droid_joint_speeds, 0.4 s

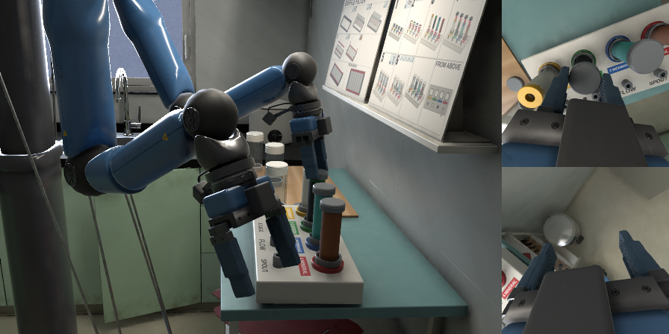R joints 42 -5 127 -1 -93 1, 376 -486 178, 34 -32 -88, -68 -73 0, 94. L joints -32 24 95 0 -105 -1, 530 -68 193, 20 -13 -97, -54 -84 0, 46. Torso joints 800. Base. Camera 310 -1028 486, 7 96 -28, 100 -7 2

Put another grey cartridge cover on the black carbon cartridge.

[0.00, 0.00, 0.00, 0.00, 0.00, 0.00, 0.00, 0.00, -0.01, -0.01, 0.00, 0.02, 0.00, 0.40, 0.000, 0.000, 0.000, 0.000]
